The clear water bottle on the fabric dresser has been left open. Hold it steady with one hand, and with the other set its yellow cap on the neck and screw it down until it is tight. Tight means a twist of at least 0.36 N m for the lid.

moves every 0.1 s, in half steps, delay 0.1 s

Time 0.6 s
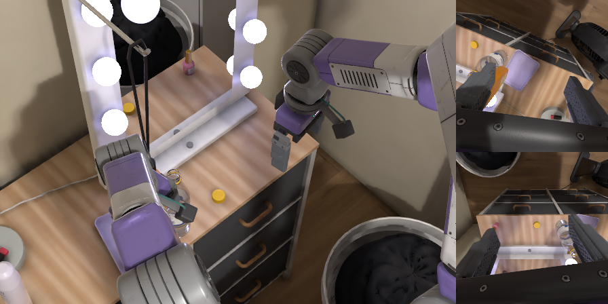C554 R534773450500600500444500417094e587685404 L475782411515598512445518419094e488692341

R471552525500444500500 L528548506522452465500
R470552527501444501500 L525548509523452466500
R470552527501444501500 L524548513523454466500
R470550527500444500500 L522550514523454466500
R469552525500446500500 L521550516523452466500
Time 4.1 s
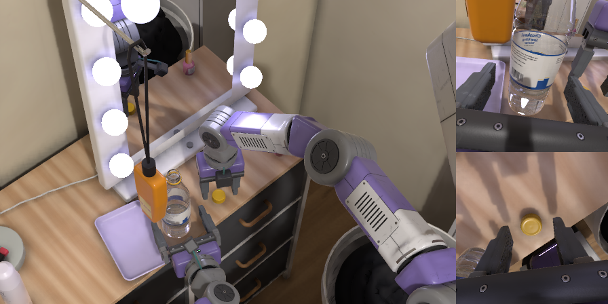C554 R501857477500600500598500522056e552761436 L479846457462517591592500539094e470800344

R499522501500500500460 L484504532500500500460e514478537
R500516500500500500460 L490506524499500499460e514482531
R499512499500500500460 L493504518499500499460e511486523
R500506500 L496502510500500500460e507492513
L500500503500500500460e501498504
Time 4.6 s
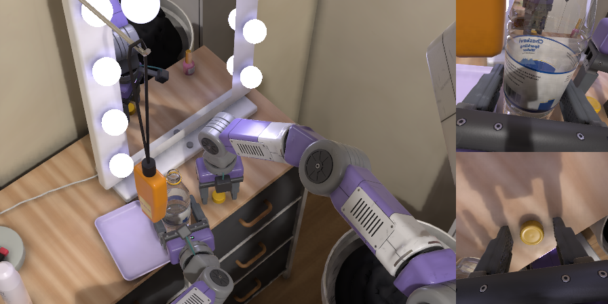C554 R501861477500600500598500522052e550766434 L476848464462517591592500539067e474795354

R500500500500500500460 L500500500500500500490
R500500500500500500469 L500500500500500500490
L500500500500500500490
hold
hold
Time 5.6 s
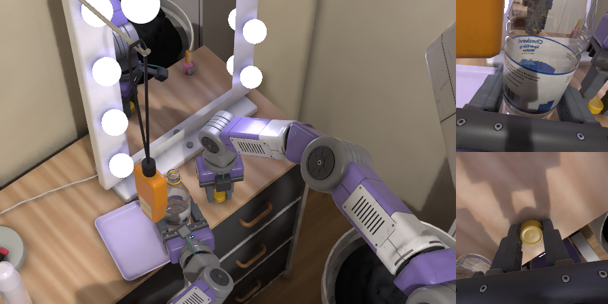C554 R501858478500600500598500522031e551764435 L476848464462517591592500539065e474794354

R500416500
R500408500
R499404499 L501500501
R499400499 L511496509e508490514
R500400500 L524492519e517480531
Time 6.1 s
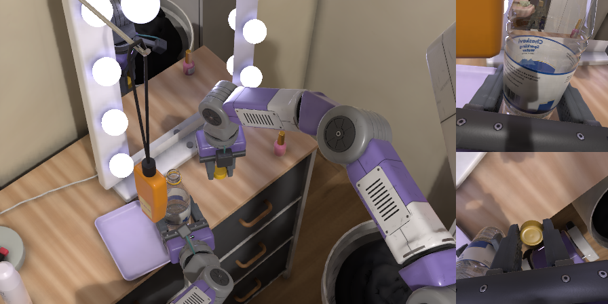C554 R501834477500600500598500522031e555745437 L476848464462517591592500539065e474794354

R500402500 L536492529e531476543
R501406499 L545496532e543476550
R499410499 L545498532e549480547
R494420494 L542498532e548492537
R486438483 L536500529e545496529
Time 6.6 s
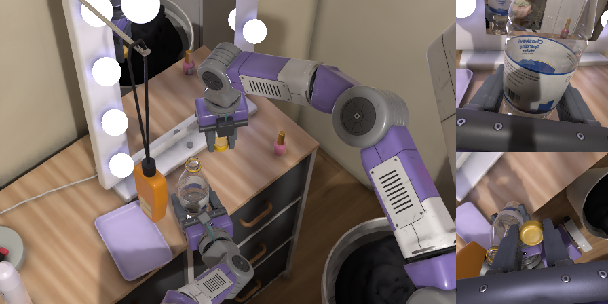C554 R501809477500600500598500522031e559730435 L487847472462517591592500539065e483789365

R480460474 L531502523e541496525
R479492476 L524506516e534500517
R482518481 L517506512
R490530490 L508504506
R496526496
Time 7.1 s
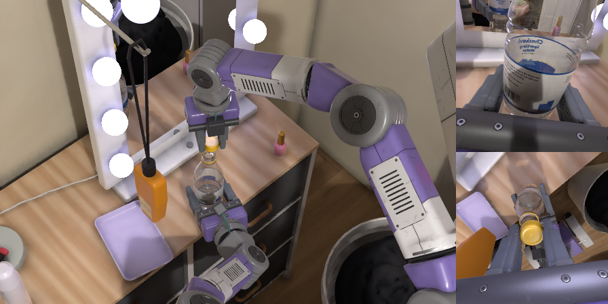C554 R496804472500600500598500522031e557725432 L493848477462517591592500539065e493789371

R500516497 L500500500
hold
hold
hold
R499504501
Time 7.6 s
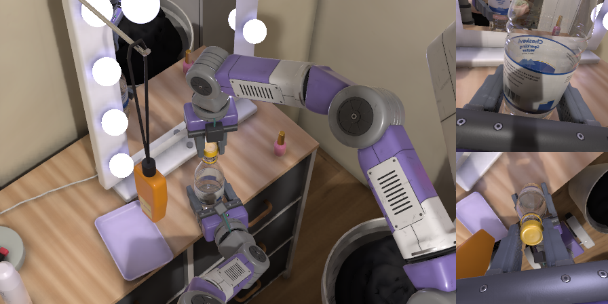C554 R496807471500600500598500522031e557727433 L493848477462517591592500539065e494789371

R499508501
R499510501
R500512500
R500516500
R500518500
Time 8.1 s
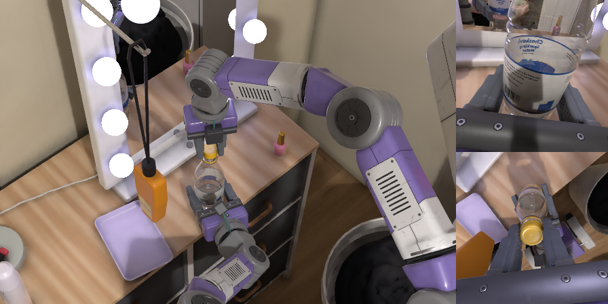C554 R496809472500600500598500522031e556728433 L493848477462517591592500539065e494789371

R500512500
hold
hold
hold
R500506500501544499500
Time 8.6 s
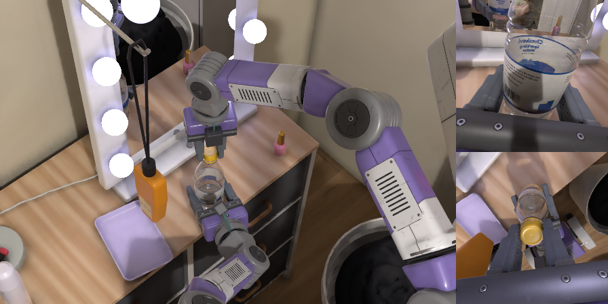C554 R496811471500600500598500522031e556729433 L493848477462517591592500539065e494789371

R500506500501586499500
R500506500500604500500
R501506501500606500500e493496496
R501506501501608499500
R500506500501608499500
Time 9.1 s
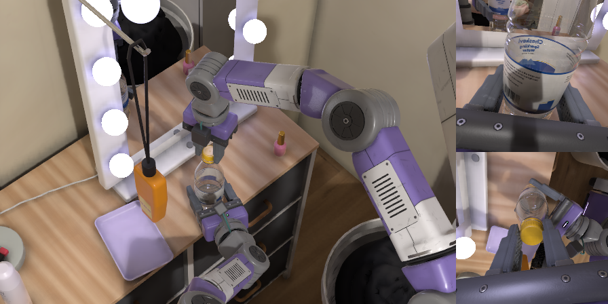C554 R496811471500600500584500446031e554727432 L493848477462517591592500539065e494789371

R500506500500606500500
R500506503500606500500 L500500500499498501500
R500506503500606500500
R499506501501606499500
R500506500501608499500
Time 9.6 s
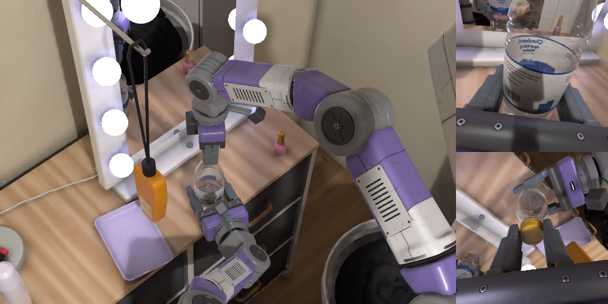C554 R496811472500600500502500400031e551725429 L493848477461518591592500539065e494789371

R500506500500608500500
R501506501500606500500
R500506500501606499500
R499506501501608499500
R499506501500608500500
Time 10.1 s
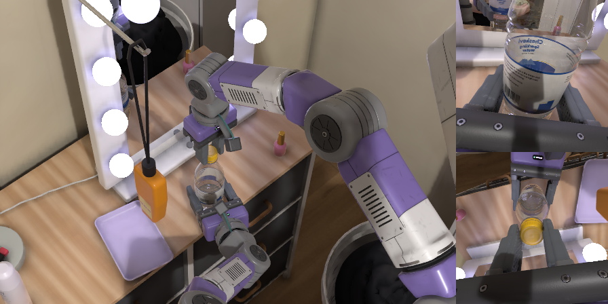C554 R496811471500600500424500435031e547723426 L493848477461518591592500539065e494789371

R501506501500606500500
R500506500501606499500
R500506500501606499500
R500506500500608500500
R501506501500608500500
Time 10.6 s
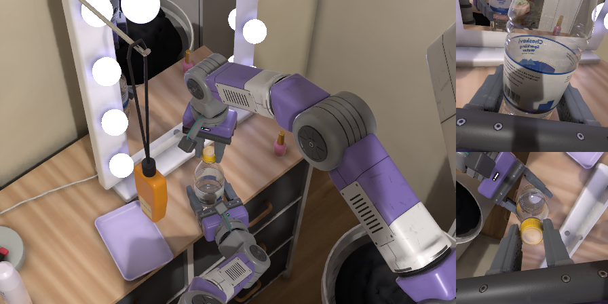C554 R496811471500600500407500537031e543722422 L493848477461518591592500539065e494789371

R500506500501606499500
R500506500501606499500
R500506500501604499500
R501506501500588500500e492502491
R500506500501568501500
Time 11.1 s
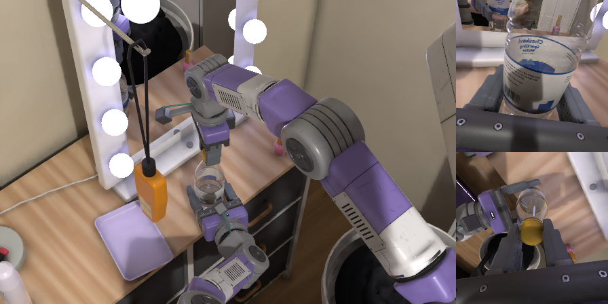C554 R496811471500600500474500597031e538722418 L494848477463517591593500538065e494789371

R501506501500542500500
L499500499500496500500
hold
hold
R500504500500506500524
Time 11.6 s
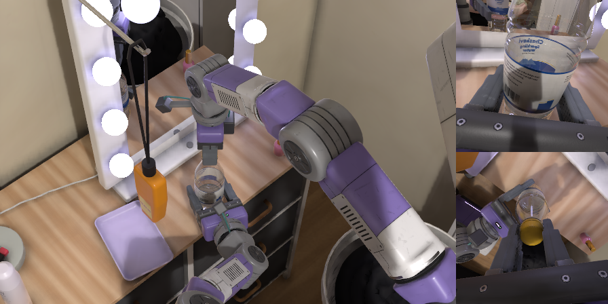C554 R496812472500600500496500600030e537722418 L494848477463518591593500537065e493789371

hold
hold
hold
L500500500
hold
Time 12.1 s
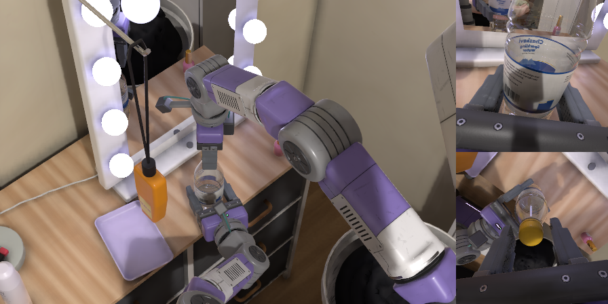C554 R496812472500600500498500600054e537722418 L493848477462517591592500539065e494789371

R501486499
R501460499
R508436500 L496498496
R518424502 L485494487
R538432502 L469492477
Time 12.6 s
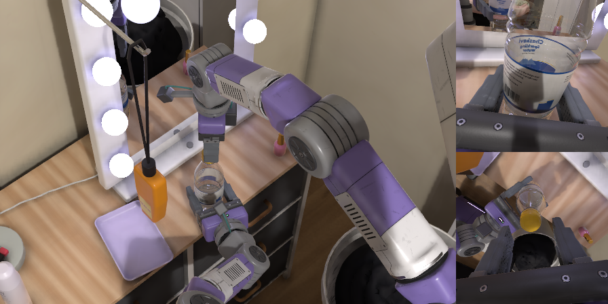C554 R497802472500600500499500600054e539718416 L493848477462517591592500539065e493789371

R555448502 L459494470
R561464502 L455496468
R559472501 L457498470
R555478502 L462500473
R547480502 L468502476
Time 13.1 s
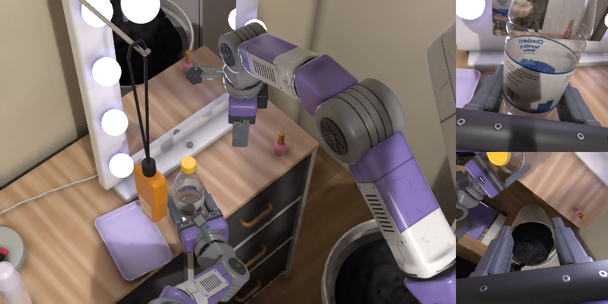C554 R510791472500600500499500600054e549705414 L483846469462517591592500539065e482786366

R533486502 L473504481
R514494500 L480506486
L487508490500500500527
hold
hold
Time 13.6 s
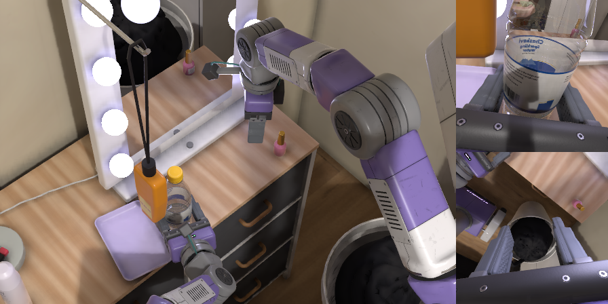C554 R517788472500600500499500600054e553701413 L477848465462517591592500539065e477786362

hold
hold
hold
hold
hold
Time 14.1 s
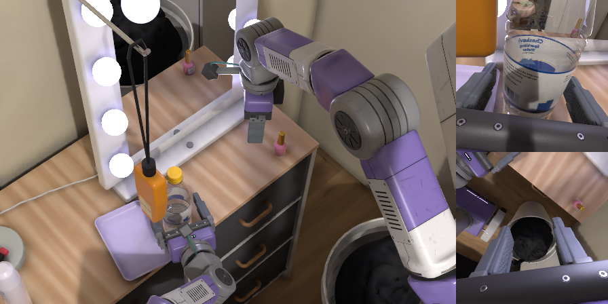C554 R517788472500600500499500600054e553701413 L477848464462517591592500539092e477786362

L510496476
L519490451
L526486432e465482478
L532486427e468482478
L531486425
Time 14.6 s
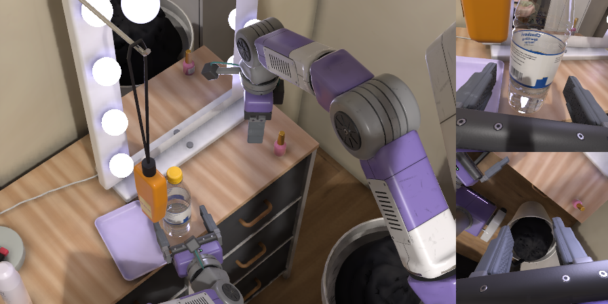C554 R517789472500600500499500600054e553701413 L481846453462518591592500539092e472783359

L526486432
L523488441
L520492452
L512496472
hold
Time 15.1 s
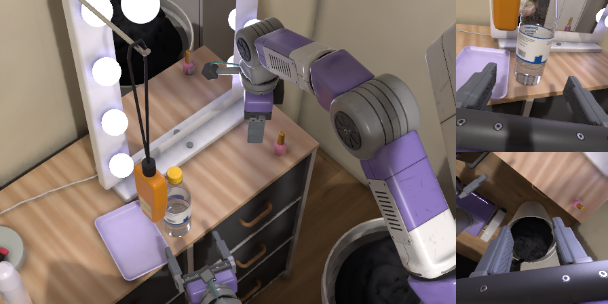C554 R517788472500600500499500600054e553701413 L488843438462518591592500539092e465781354

L500500500
hold
hold
hold
hold
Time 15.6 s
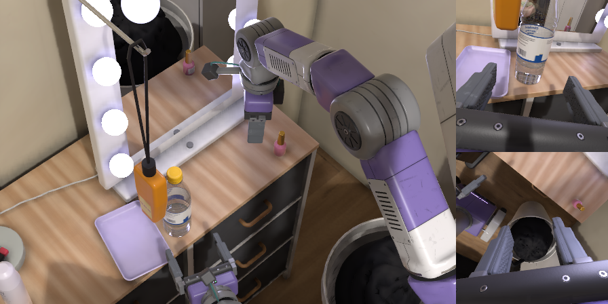C554 R517788472500600500499500600054e553701413 L488843437462517591592500539092e465782353

hold
hold
hold
hold
hold
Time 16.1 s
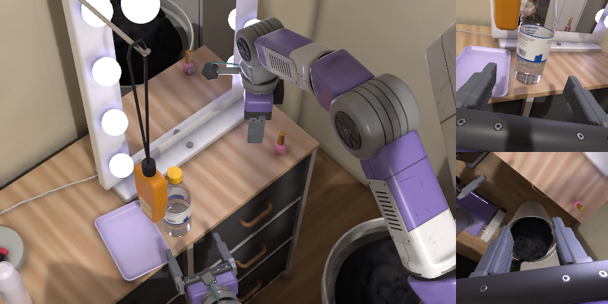C554 R517788472500600500499500600054e553701413 L488843437462517591592500539092e465782353

done
